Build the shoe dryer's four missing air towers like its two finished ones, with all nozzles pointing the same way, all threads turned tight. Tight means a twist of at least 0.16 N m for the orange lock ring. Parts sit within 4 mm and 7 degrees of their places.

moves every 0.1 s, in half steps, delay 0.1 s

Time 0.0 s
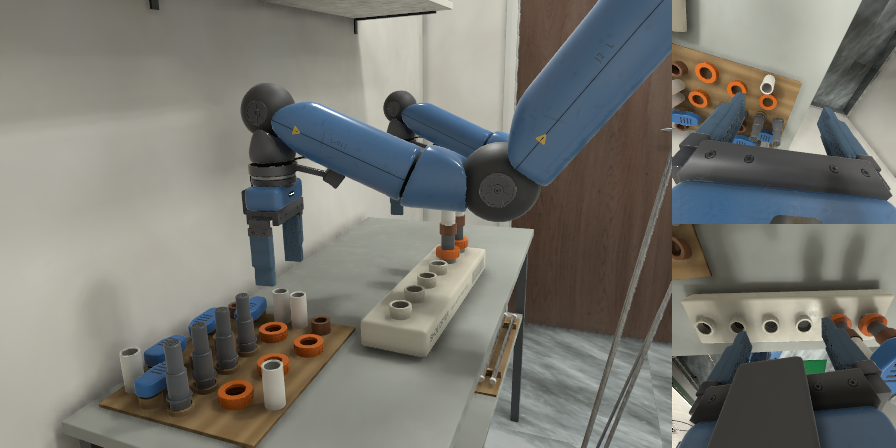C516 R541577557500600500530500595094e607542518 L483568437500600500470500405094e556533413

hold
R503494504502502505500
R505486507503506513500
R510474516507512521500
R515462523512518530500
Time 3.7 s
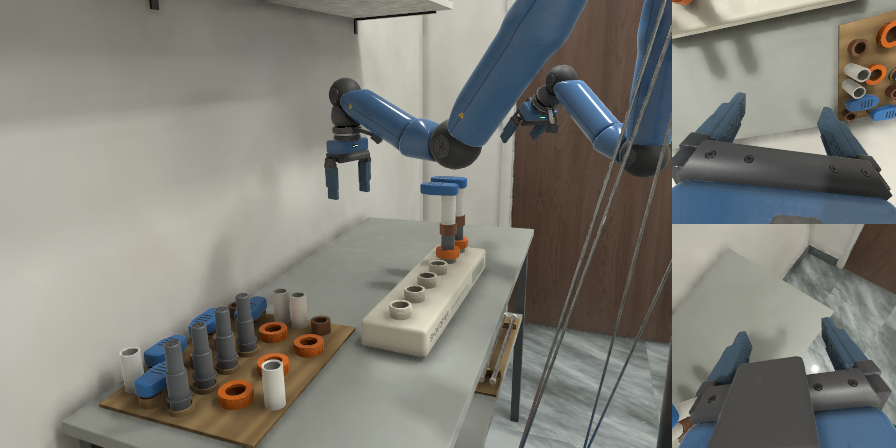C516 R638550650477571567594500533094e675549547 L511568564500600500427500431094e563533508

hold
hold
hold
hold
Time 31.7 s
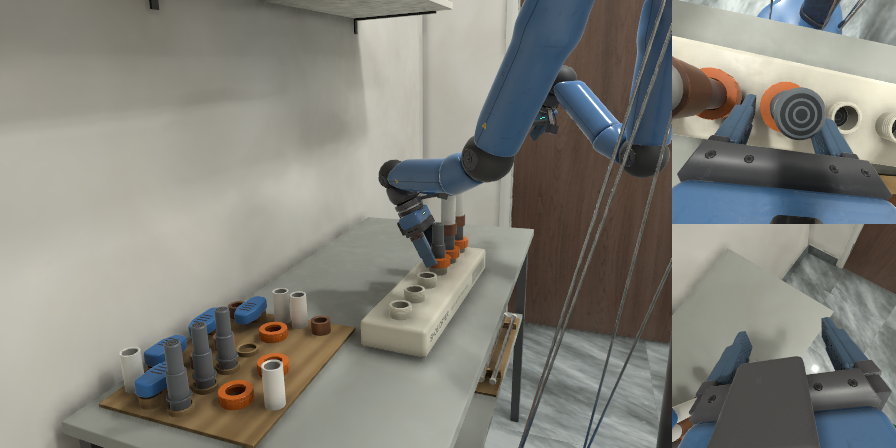C516 R639550651477571567594500533094e675549547 L563611562541589480457500410070e577540506

hold
hold
hold
L500500500500450500500
L501500498500402500500
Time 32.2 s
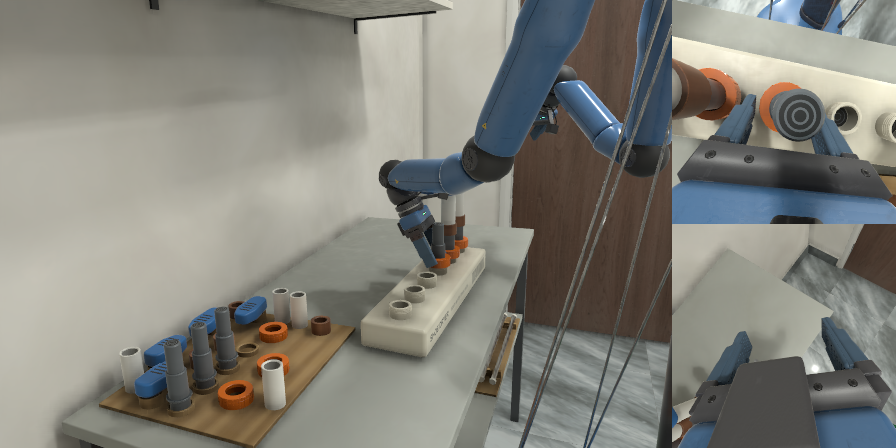C516 R639550651476571567594500533094e675549547 L563611561541589480456500410070e577540506

L501500494500384500500
L501498494500384500500
L502500496500384500500
L503500499500384500500
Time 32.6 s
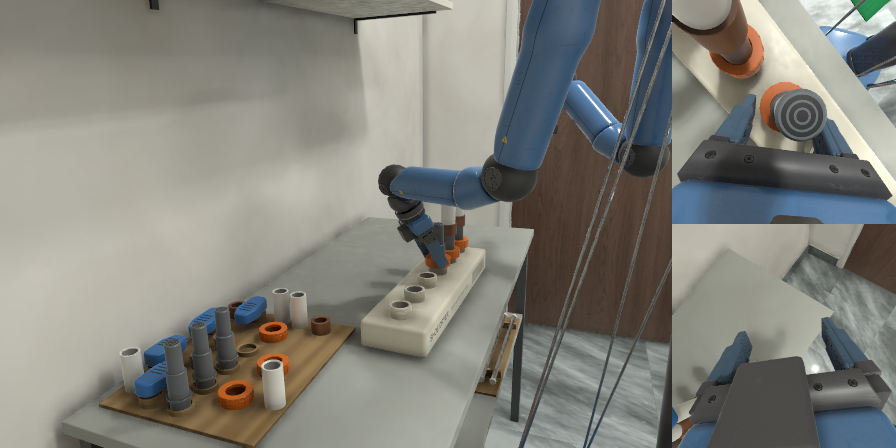C516 R638550651476571567594500533094e675549547 L563611561542589516535500406070e585547488

L504500500500390500500
L503500499500396500500
L500500500501404498500
L501500498501414498500
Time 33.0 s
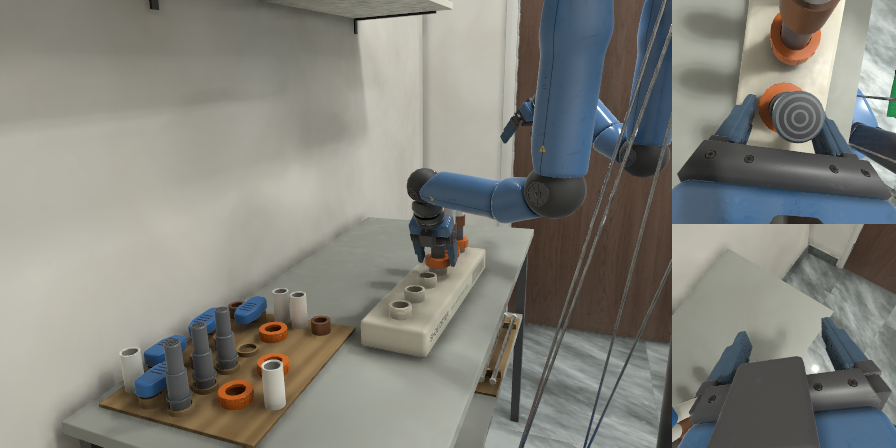C516 R639550651476571567594500533094e675549547 L564611561516589542593500463070e598549470

L503500499500420500485
L502500501500446500500
hold
hold
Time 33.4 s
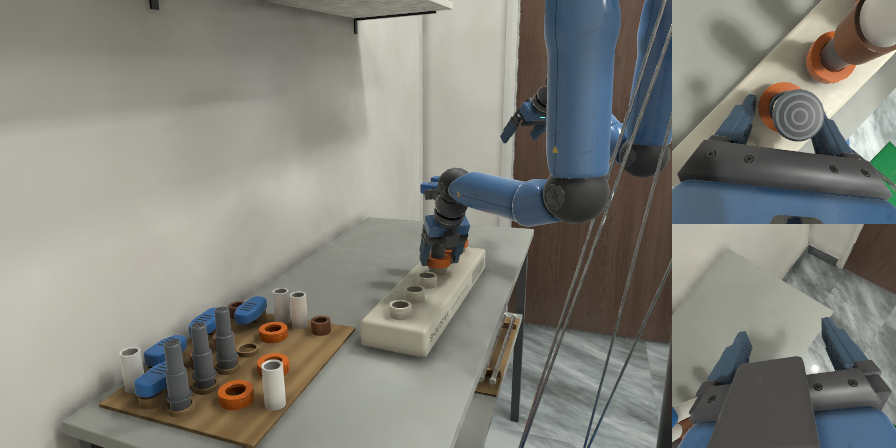C516 R639550651476571567594500533094e675549547 L564611561492589545598500518070e601549462

L500500500500500500500
hold
L500500500500502500500
L500502500500528500500
L500502500500560500500
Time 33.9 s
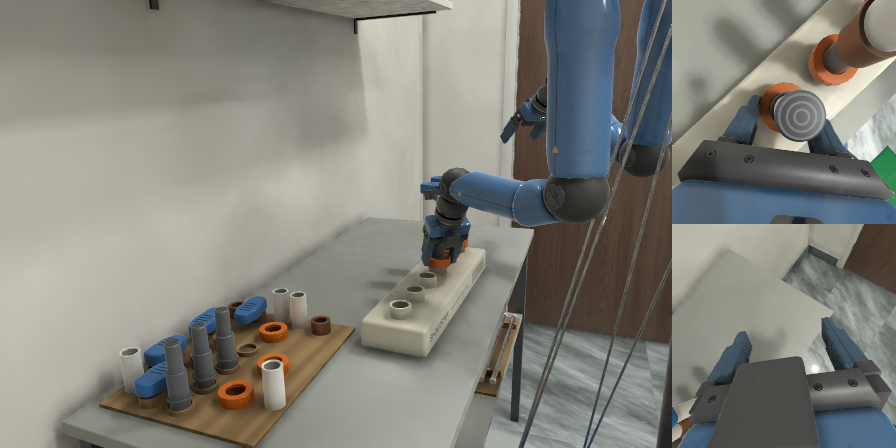C516 R639550651476571567594500533094e675549547 L564611561491589545598500519059e601549462

L498502499500576500500
L498502499500588500500
L497502501500596500500
L499502502499604502500
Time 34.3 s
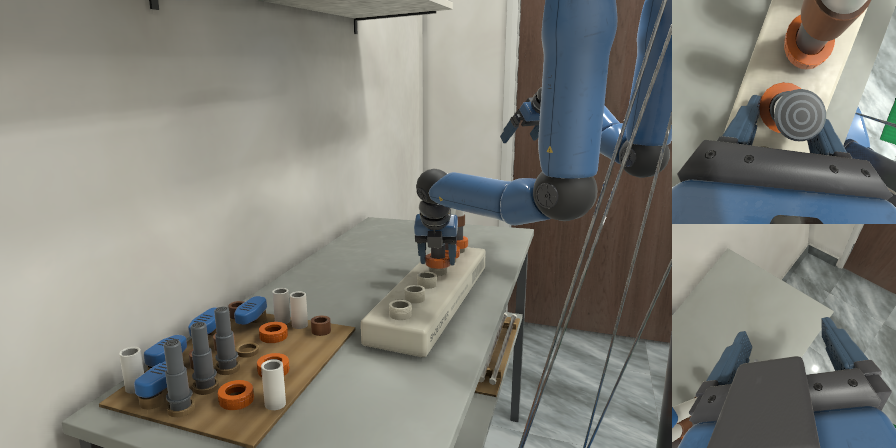C516 R639550651476571567594500533094e675549547 L564611561516589543594500465059e598549469

L499502502499612502500
L499502502500616500500
L499502502500616500500
L499502502501616503500
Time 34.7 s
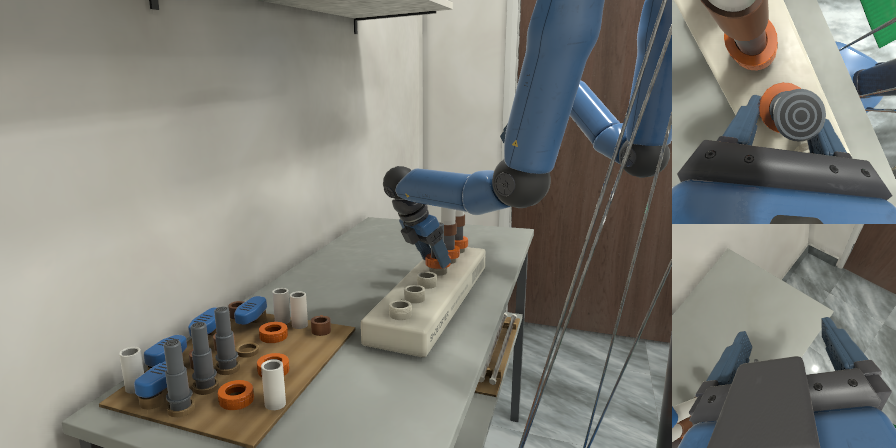C516 R639550651477571567594500533094e675549547 L563611561543589517537500407059e585547487

L501502503501614503511
L501502503500586500500
L499502502500538500500
L500500500502508501500
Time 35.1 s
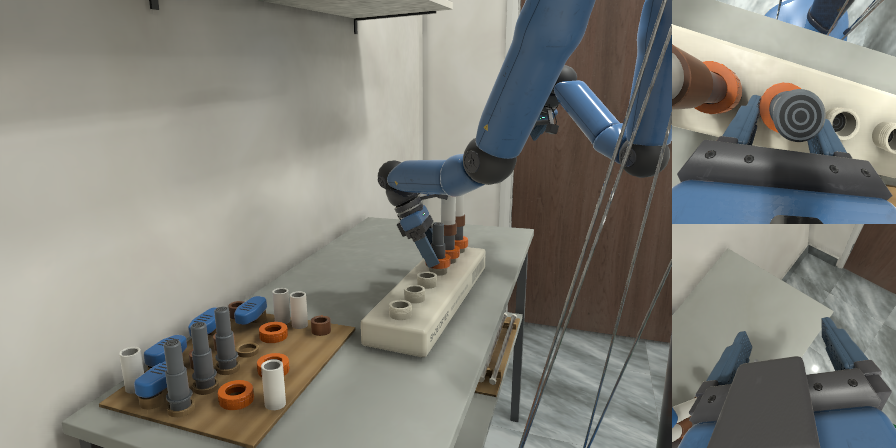C516 R639550651477571567594500533094e675549547 L563611561542589481460500408059e577540505

L500500500
hold
hold
L500500500500468500500
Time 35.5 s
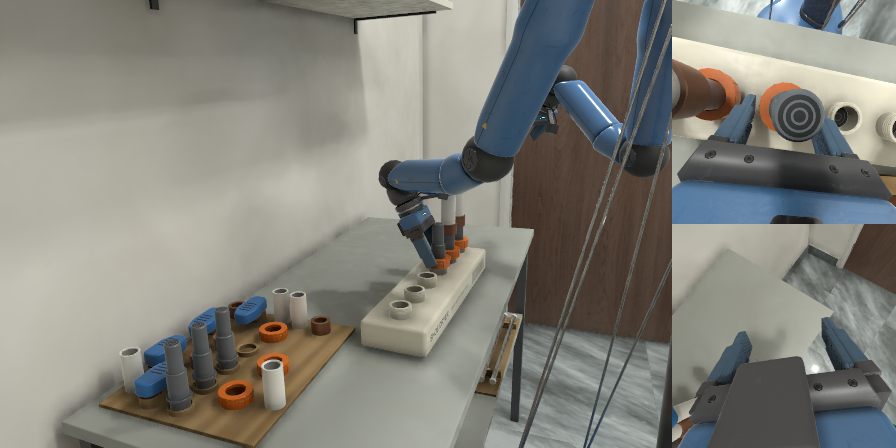C516 R639550651476571567594500533094e675549547 L563611561541589480456501410070e577540506

L501500498500422500500
L500500496500392500500
L500500496500384500500
L502500496500384500500
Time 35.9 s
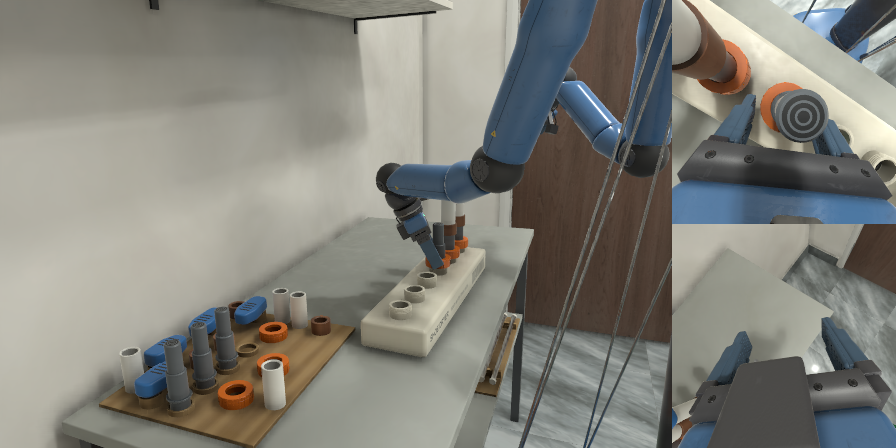C516 R639550652476571566594500533094e675549547 L563611561545589502505500400070e581544495

L504500497500384500500
L503500499500388500500
L503500499500394500500
L503500499501400498500
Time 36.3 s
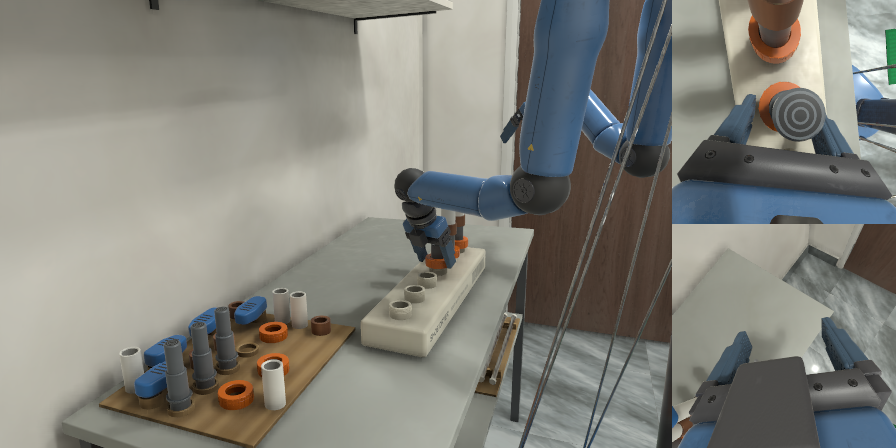C516 R639550651476571567594500533094e675549547 L563611561531589533573500432070e594549475

L502500501501410498500
L500500500500418500500
L501500498500434500484
L502500501501466498500
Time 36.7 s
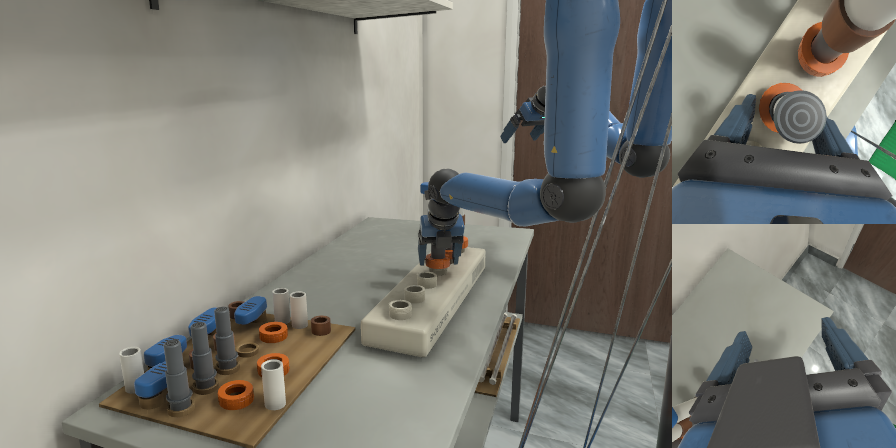C516 R639550651476571567594500533094e675549547 L564611561498589545600500505070e601549463

hold
hold
hold
L501500498500500500500
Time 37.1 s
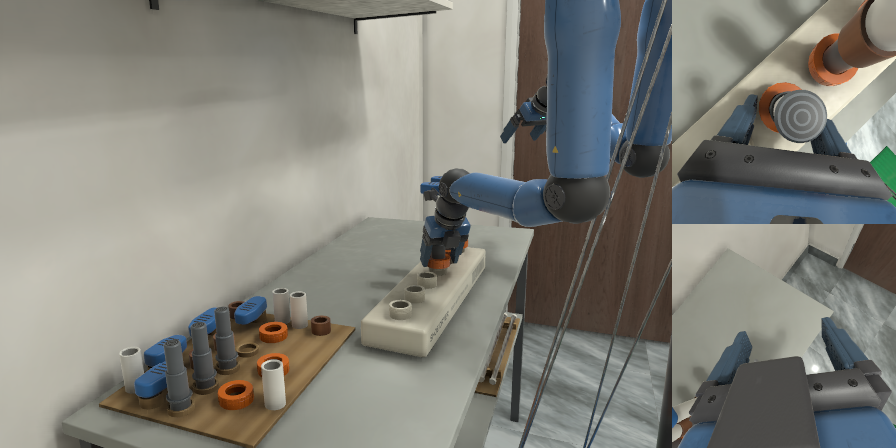C516 R639550651476571567594500533094e675549547 L564611561492589545598499519066e601549462

hold
hold
L500500500500516500500
L500500500500548500500
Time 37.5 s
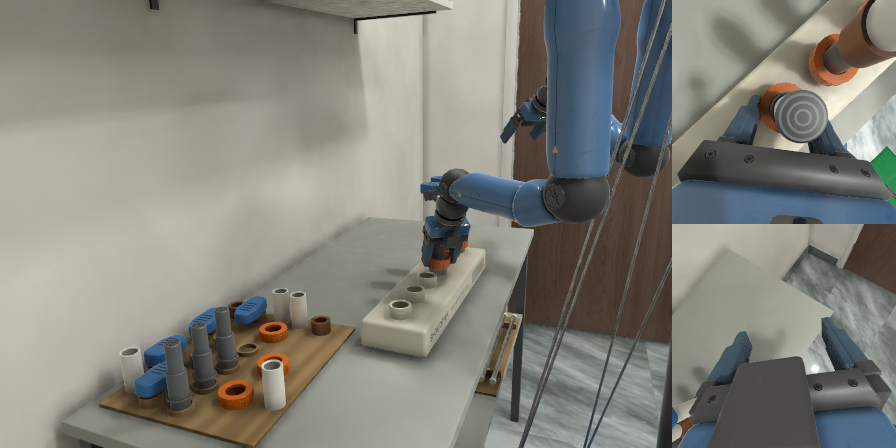C516 R639550651476571567594500533094e675549547 L564611561492589545598500518059e601549462

L498500499499570502500
L498500499499584502500
L498500499499594502500
L497500501499600502500
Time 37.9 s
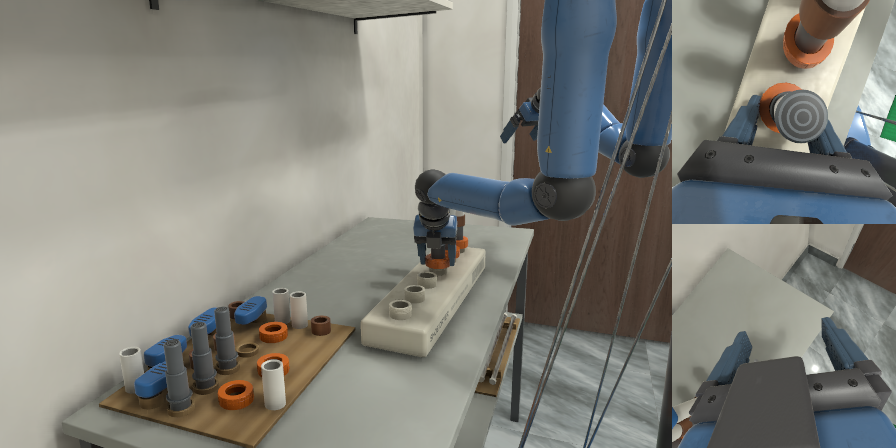C516 R639550651477571567594500533094e675549547 L564612561517589542593500463059e599549468

L499500502500608500500
L499500502502614501500
L499500502502616501500
L499500502502616501500
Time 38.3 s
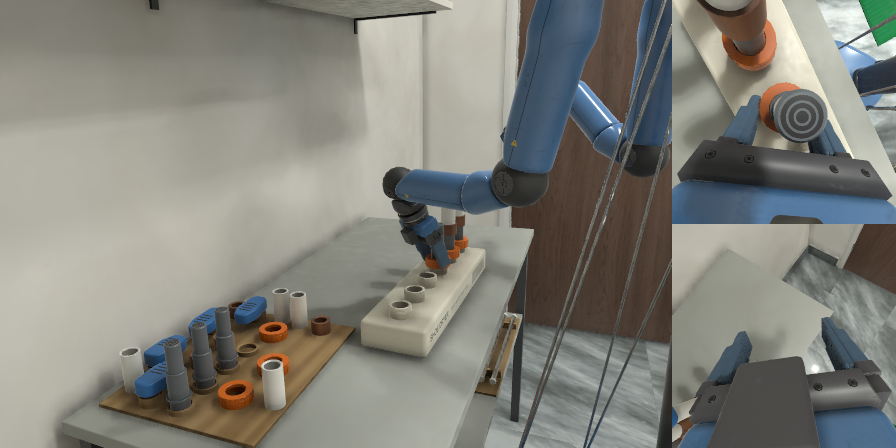C516 R639550651477571567594500533094e675549547 L563612561543589516535500406059e586547485

L499500502502616501500
L499500502502602501511
L499500502502558501500
hold
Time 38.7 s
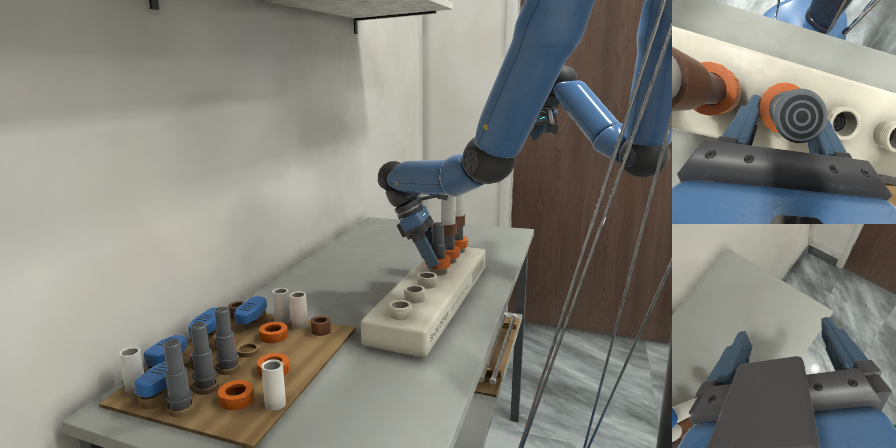C516 R639550651477571567594500533094e675549547 L563612561542589480459499409059e577540504

hold
hold
hold
hold
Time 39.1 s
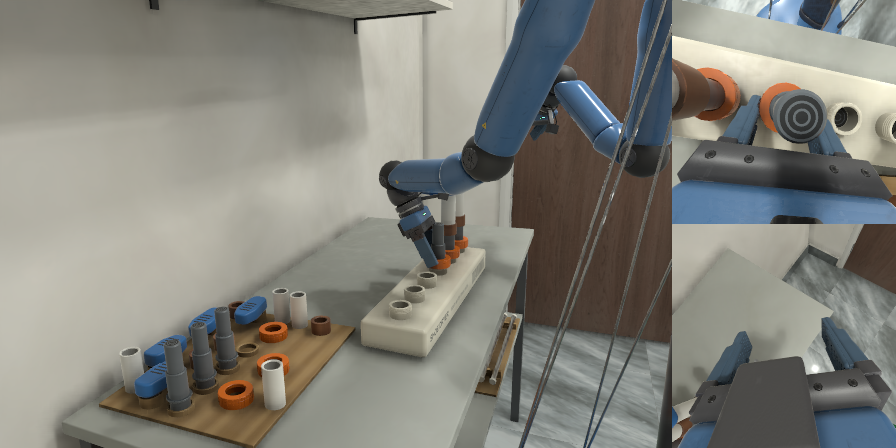C516 R639550651476571567594500533094e675549547 L563612561541589480457500410064e577539506

hold
L500500500500486500500
L501500498500442500500
L501500498502402501500
